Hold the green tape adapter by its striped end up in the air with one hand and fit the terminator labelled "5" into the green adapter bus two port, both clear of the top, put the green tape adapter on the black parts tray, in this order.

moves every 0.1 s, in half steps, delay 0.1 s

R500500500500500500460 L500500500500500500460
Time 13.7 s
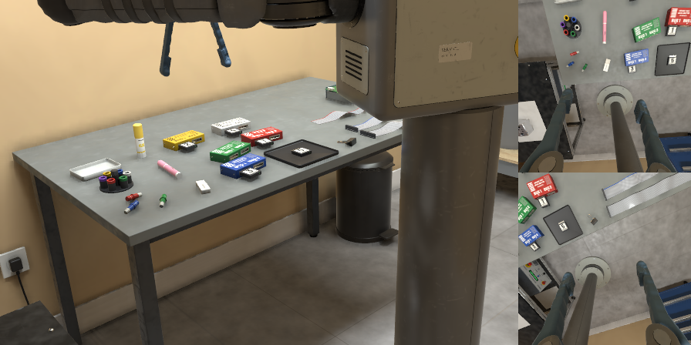C522 R577563616500600500591500542124e653499582 L462569564500600500590500543124e422519492

R494506500500500500460 L500506506502504499460
R486518502501498502460 L502514514504508500460
R467538505503496501500 L503532533508516499500
R447562509505492502460 L505550552514526498461
R427584511506490504460 L504570572521536498500
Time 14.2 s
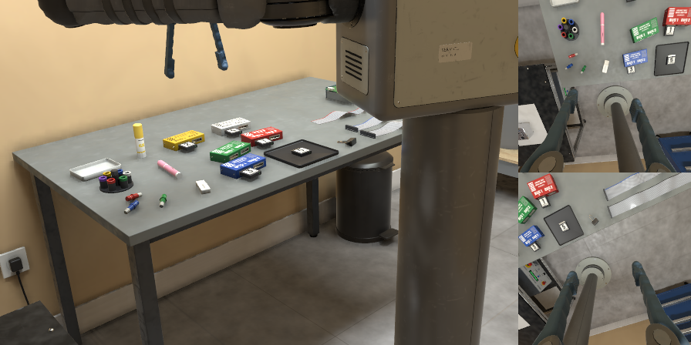C522 R575565616500600500590500543095e652501583 L462571566500600502592499539092e423521493

R413600515506490504500 L505586589527544497500
R405610516507488506500 L507596599530548498500
R400616516509488505500 L509600605532552498500
R400616516509486507500 L510602606534552499500
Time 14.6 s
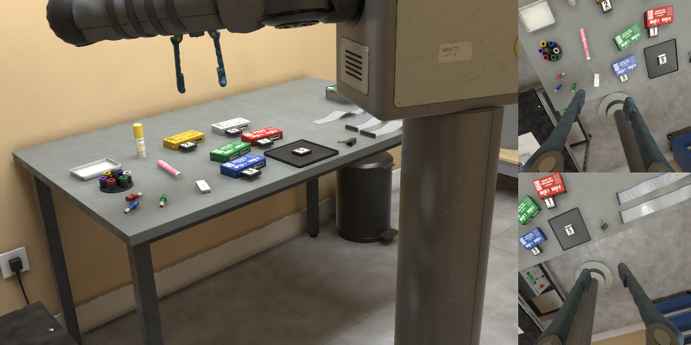C522 R563579618498600503588500548055e642510586 L463583579503599513598494519078e424530496

R399618517509488507500 L510602606534552499500
R399618517509488507500 L508602607534552499500
R398618515509488507500 L508602605534552499500
R400616516509488507500 L509602603533552497500
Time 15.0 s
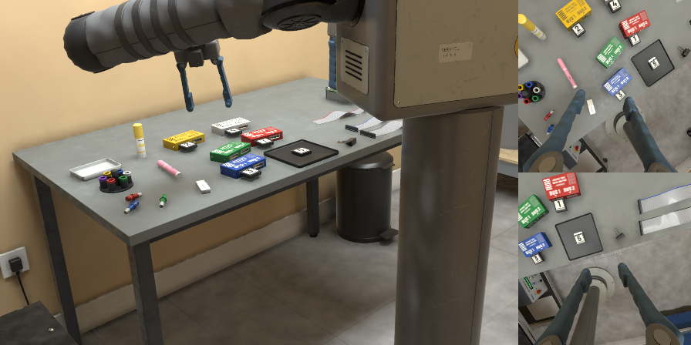C522 R547598621495600506584501554055e628522588 L464599595511596526599492489078e428542500

R404614514509488507500 L508602596532550498500
R413610515509488507500 L508598590530546498500
R419608513509490505500 L507596584528540499500
R429600512509490505500 L507588573526534500500
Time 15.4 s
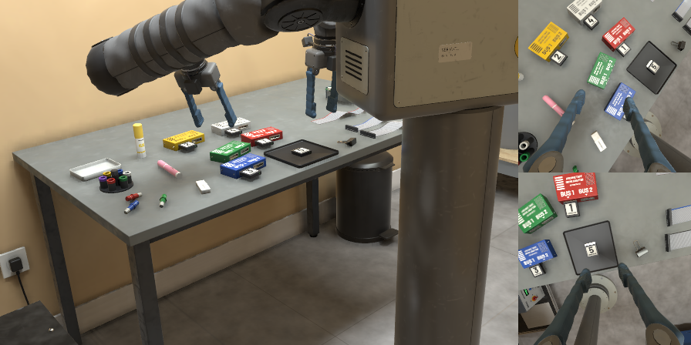C522 R532616623492599509581501559055e613535585 L466614611522591537592494461078e435554505

R439588510508492503500 L505578563522530500500
R456566508 L503558544515522500500
L503534527
R488516503503498503500
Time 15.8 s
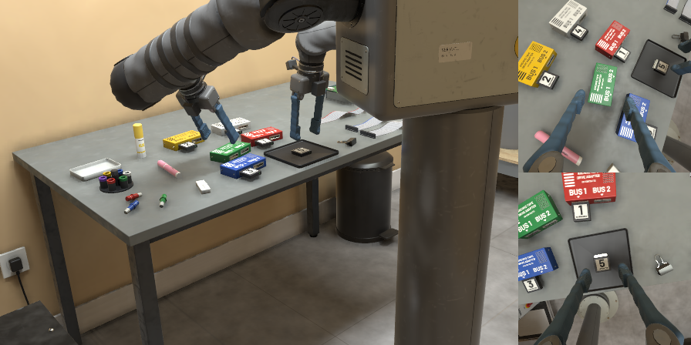C522 R522630625490599512578500563055e601545580 L467627621529586542584498445078e442562511

hold
L499502503503500501500
hold
hold
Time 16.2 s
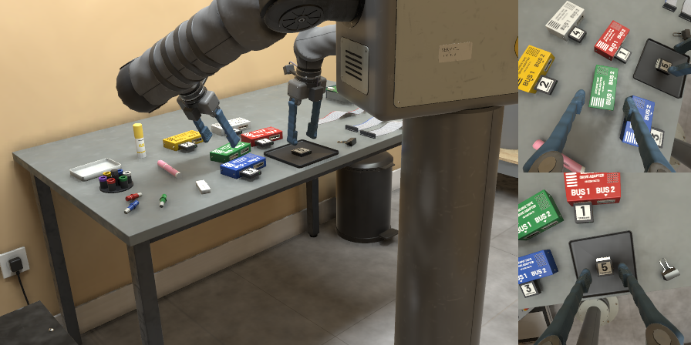C522 R521632625489599513577500564055e600546579 L467629623530585543582500443078e443563512

R500502500
R500506500 L500506500
R500512500 L498514501
R498520501 L498526501
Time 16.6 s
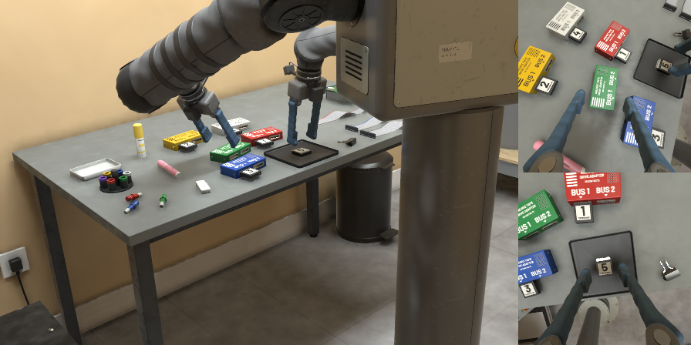C522 R521633625489598513577500564055e600546579 L467629623530585544582500443078e443563512

R498526501 L498534501
R500532500 L500542500
R500534500 L500546500
R501534502 L500542500
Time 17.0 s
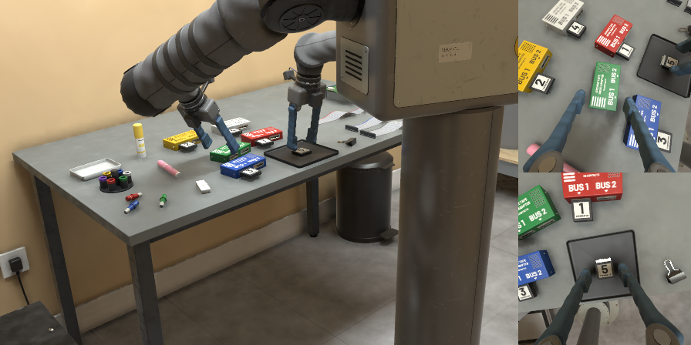C522 R520637625489598513577500564055e598548578 L467635623530585543582500443078e445565512

R501528502 L500536500
R500518500 L501522502
hold
hold
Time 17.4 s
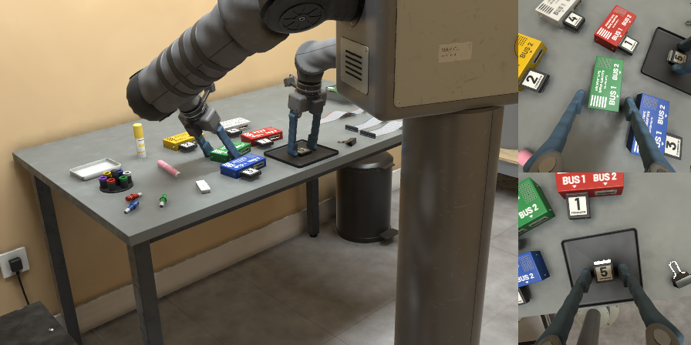C522 R521641625489598513577500564055e597551577 L467640623530585543582500443078e447568513

hold
R500502500500500500460 L500500500500500500460
R500500500500500500460 L500500500500500500460
R500500500500500500460 L500500500500500500460
hold
R500500500500500500460
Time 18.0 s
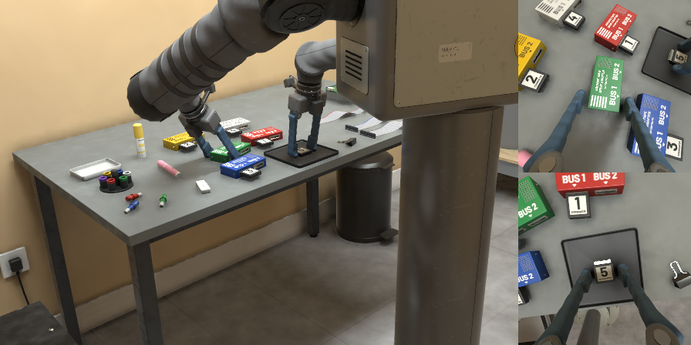C522 R520641625489598513577500564046e597551576 L467640623530585544582500443078e448568513

R500500500500500500490
R500500500500500500490
R500500500500500500490
L500500500500500500460
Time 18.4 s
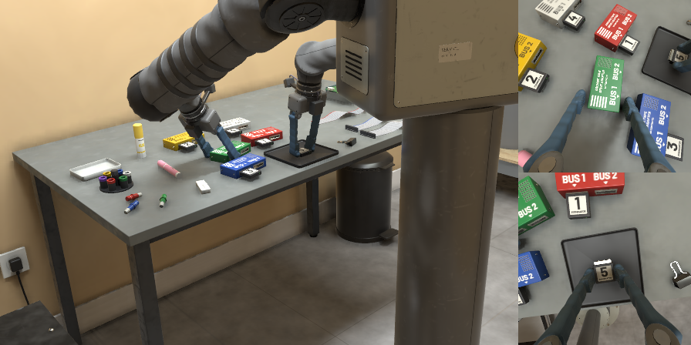C522 R520641625489598513577500564038e597551576 L467640623530585544582500443069e448568513

L500500500500500500490
L500500500500500500490
L500500500500500500490
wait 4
R500494500 L499492498
R500488500 L500480500
R502474499500498500500 L502462499
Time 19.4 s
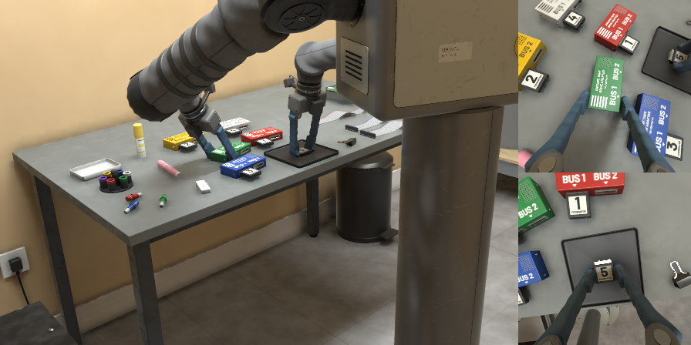C522 R520641625489598513577500564038e597551576 L467640623530585543582500443060e447568513

R505462496500496500500 L509444501
R512446493500490500500e536464524 L527434497
R519434488500486500500 L548428495
R526424480500482500500 L577434492499502498500
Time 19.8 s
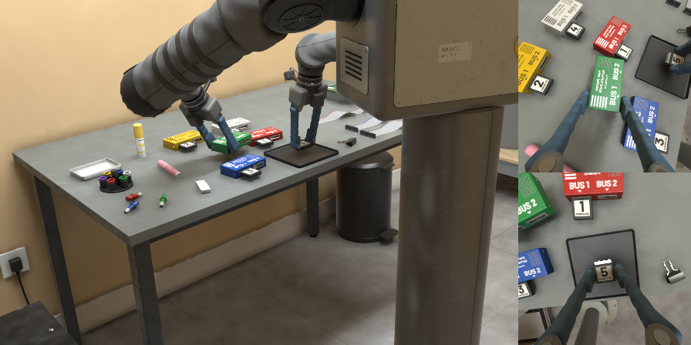C522 R521635624488598514575500566038e600549579 L469632623529585544582500443060e445565512

R530422479497478499500 L602442490499504498500
R526426480497478499500 L619450489
R518434486497478499500 L625454488
R503452492499480498500 L618460487500504500500
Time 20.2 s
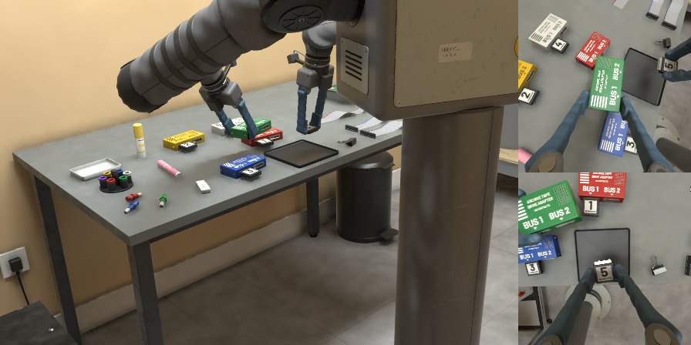C522 R525623621487598512567500574038e609542583 L484623621530585543582500442060e444563512

R492466501499482498500 L604466489
R482480508 L570476492
R477490512500492500500 L538486497
R481496510
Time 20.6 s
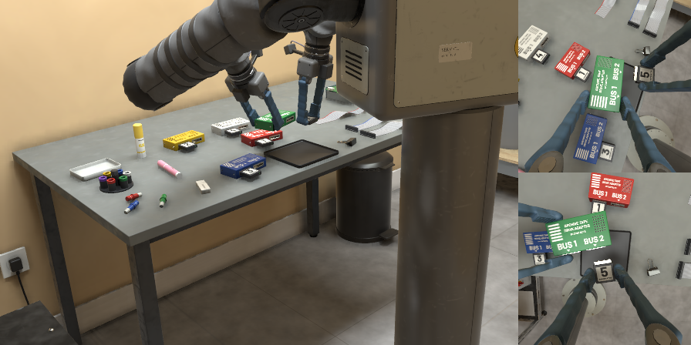C522 R525618621486599510561500579038e610538584 L498618620530585543581500441060e446563515

hold
L502498499
hold
R497500499500498500500
hold
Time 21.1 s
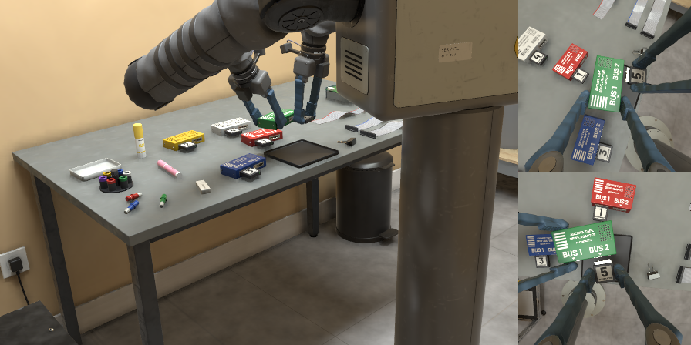C522 R522617623486598510559500580038e607539584 L500617620531585542581500441060e446563516

L500500500
R500500500
hold
R497500503
R493500505499500503500
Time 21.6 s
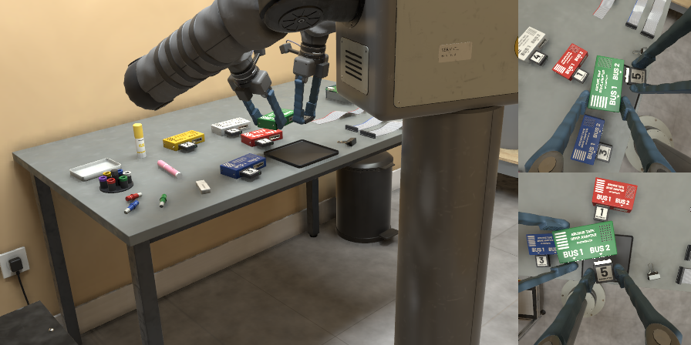C522 R522617622486598510559500581038e607539583 L500617620531585542581500441060e446563516

R490500507
R490500507499498503500
R490500508501496502500
R491502510503494501500
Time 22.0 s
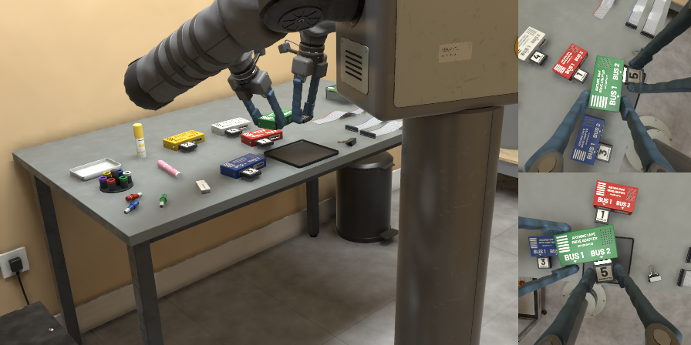C522 R521617623485598509558501581038e606539583 L500617620531585543581500441060e446563516

R490502513503488503500
R492502512503484503500
R493502509502484504500 L504498498501502497500
R494500507
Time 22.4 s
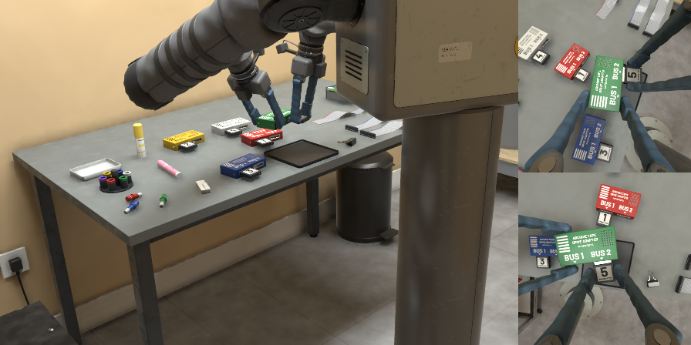C522 R520618625483598510553501585038e605540583 L500617620530585543582501442060e446563516

R493500503501506502500
R491498499501520502500 L507500497
R491498499502524499500
hold
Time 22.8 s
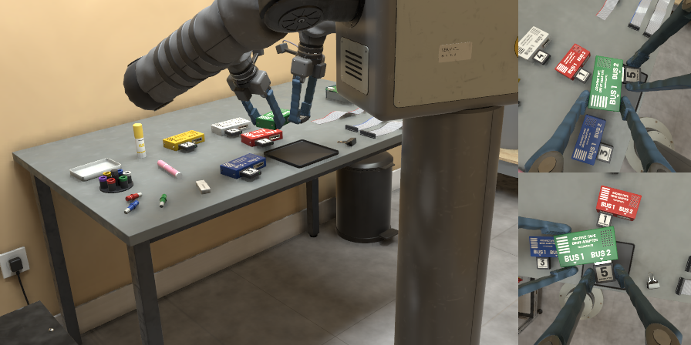C522 R519618625483598510555501583038e604540582 L499617620530585544582501443060e446563515

R495498504501496502500
R496498506501478502500
R497498508501476502500
hold
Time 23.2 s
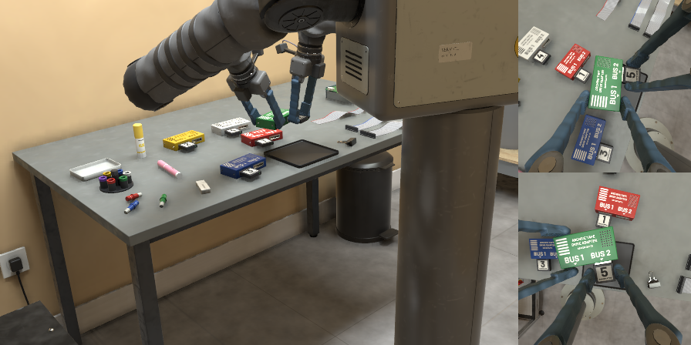C522 R519618626483598510554501584038e604540582 L499617620530585544582500443060e446563515

R492498501503504501500
R491498499503520501500
R490498498501524502500
hold
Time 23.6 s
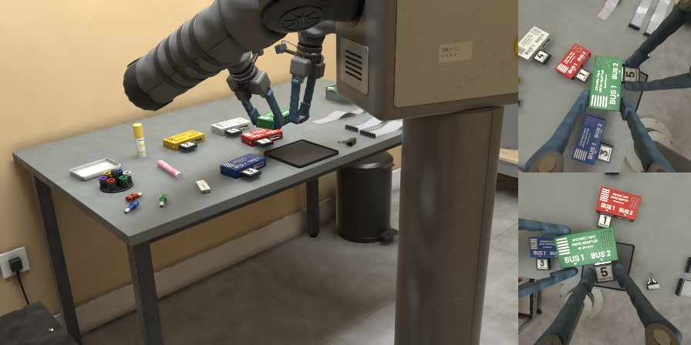C522 R519618626483598510555501583038e603540582 L499617620530585544582501443060e446563515

R495498504501496502500
R497498508501480502500
R497498508503476501500
hold
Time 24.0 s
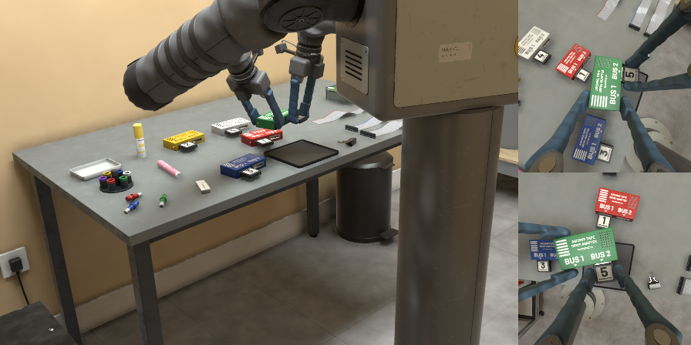C522 R519618626483598510554501584038e603540582 L499617620530585544582500443060e446563515

R494498500502502499500
R491498499500518500500e491488499
R490498498500522500500 L509500496
hold
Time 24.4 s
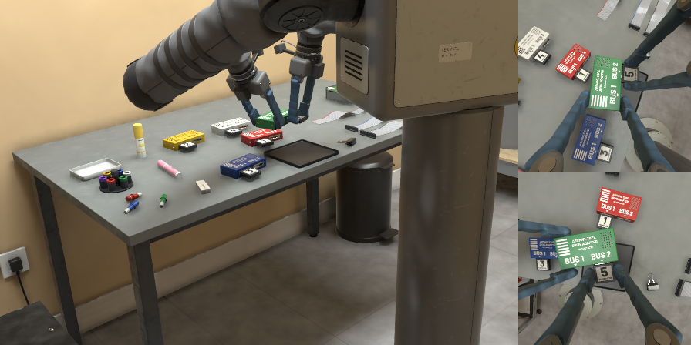C522 R518618626483598510555501584038e603541582 L499617620530585544582501443060e446563515

R494496502501498502500
R497498503501484502500
R496498506501480502500
hold
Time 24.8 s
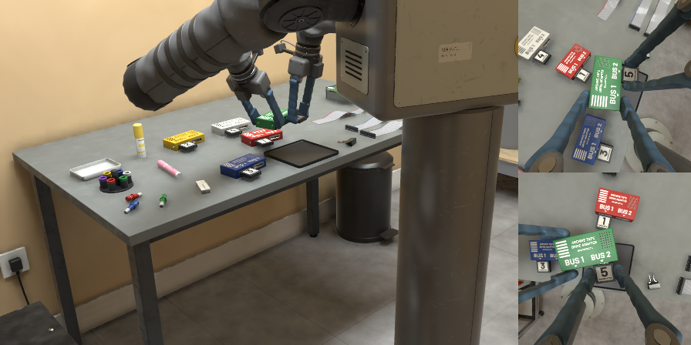C522 R518618626483598510555501584038e602540582 L499617620530585544582501443060e446563515

R494498502503500501500
R493498499503512501500
R493496499503516501500
R495496498
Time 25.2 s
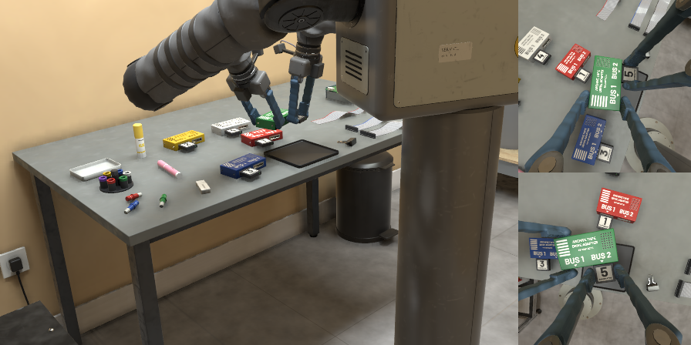C522 R518618626483598510554501584038e602540582 L499617620530585544582501443060e446563515

R500496496501504502500
R506498493500500500500
R509498490498500501500
R511498489497502499500
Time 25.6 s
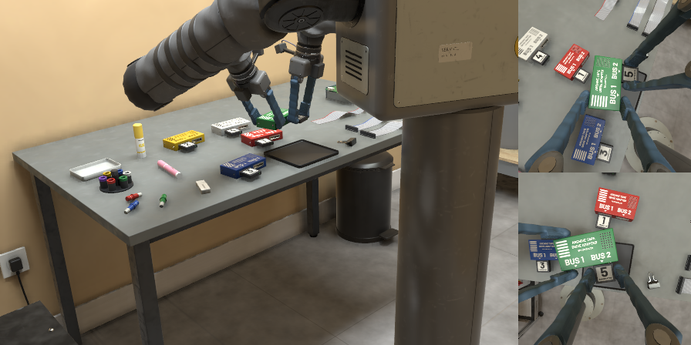C522 R519618626484598511556500583038e603540582 L500617620531585543581500442060e446563515

R509498490
hold
hold
hold
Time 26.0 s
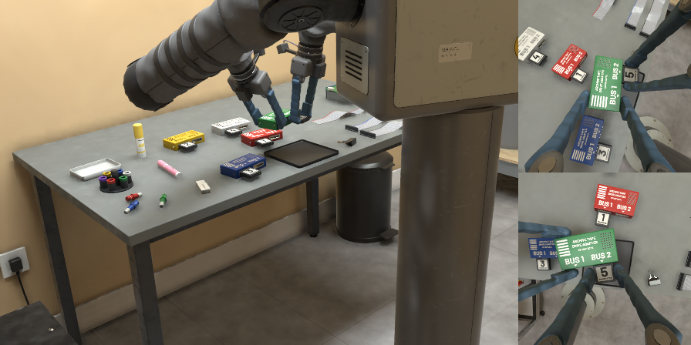C522 R520618625484598510557501582038e605539583 L501617620532585543581499441060e446563515

hold
R501498497500498500510
hold
hold
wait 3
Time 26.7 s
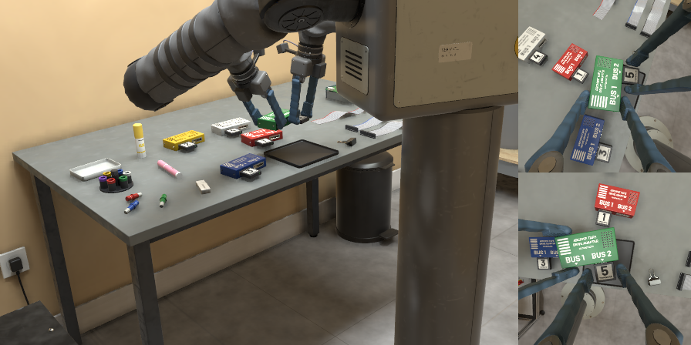C522 R520617624484598510557501582049e605539583 L500617620531585543581500441060e446563515

R504498498
R507494497
R517486489
R531478480
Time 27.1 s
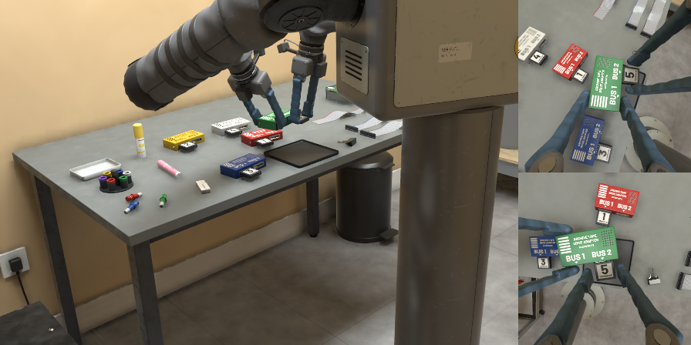C522 R520617624484598510557501582049e606539583 L500617620531585543581500441060e446563515

R547468467
R564458456
R575454447
R585452440
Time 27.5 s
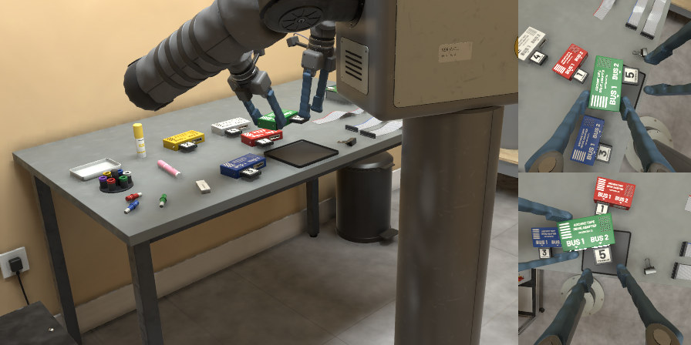C522 R528612619484598511557500582049e615536585 L500617620531585543581500441060e446563515

R585454440
R581460444
R562470457
R539482473
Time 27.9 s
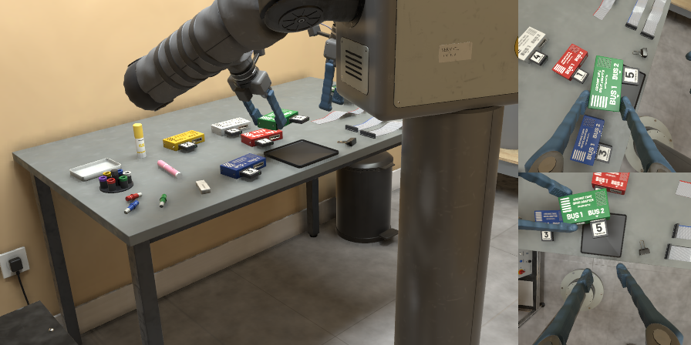C522 R541605610483598511557500582049e631531587 L500617620531585543581500441060e446563515

hold
R507496495
hold
hold
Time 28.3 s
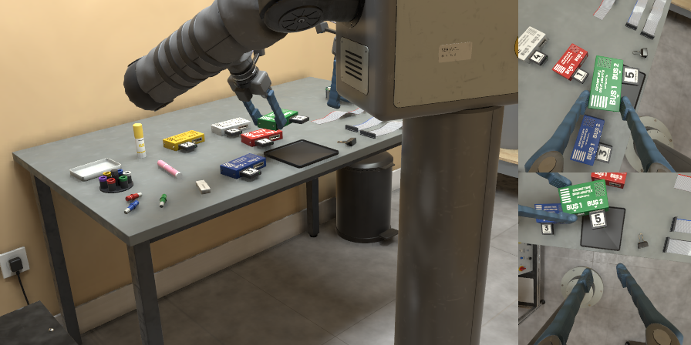C522 R544603608484598510556501583049e636529587 L500617620531585543581500441060e446563515

R500500500
L504504500500504500500
L515512500500510500500
L531528502499520498500
L547548504498530496500
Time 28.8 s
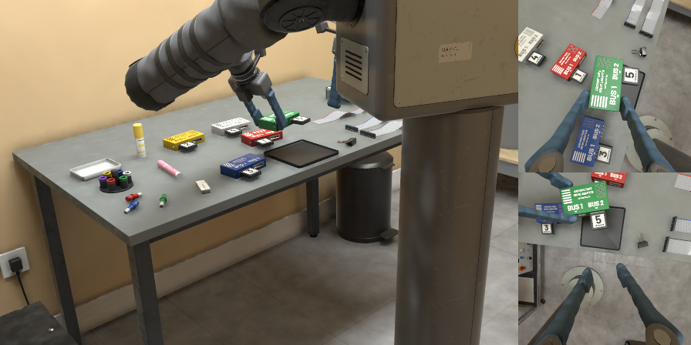C522 R544603608484598510556501583049e636529587 L501618620532585542579500439060e447563516

L554566505498536496500
L554578503500536496500
L542580502501528497500
L526574500501518497500
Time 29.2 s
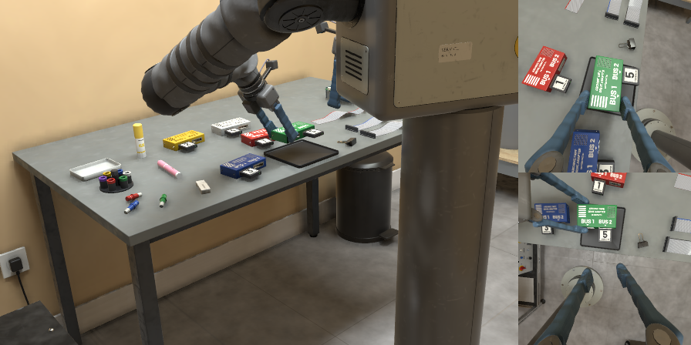C522 R544603608484598510557501582049e636529587 L509629621541585534566498425060e453567520

L513562501
L506544500
L502528499
hold
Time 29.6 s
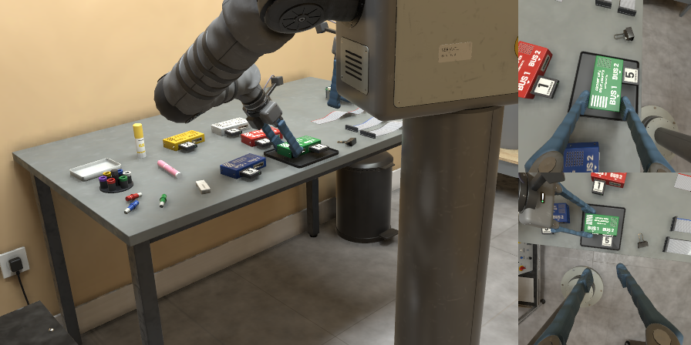C522 R544603608484598510557501582049e636529587 L512638621544584532562497422060e458572521

hold
L500502500
hold
hold
L500502500500500500516
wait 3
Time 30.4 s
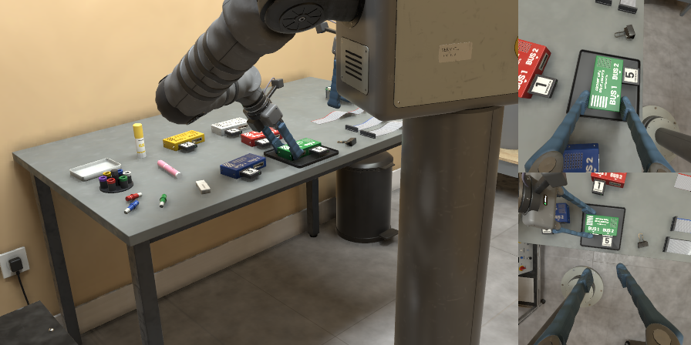C522 R544603608484598510557501582049e636529587 L512639621544584532562497422061e459572521

hold
hold
L500496500
L500492500
L497480499
